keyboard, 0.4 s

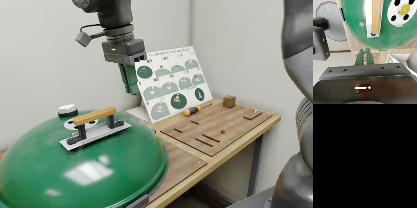R -66 169 551, 14 99 8, -68 4 73, 8. Camera 410, -1 36 93, 100 2 0

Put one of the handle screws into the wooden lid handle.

> a88 r6 s70 i1 x8
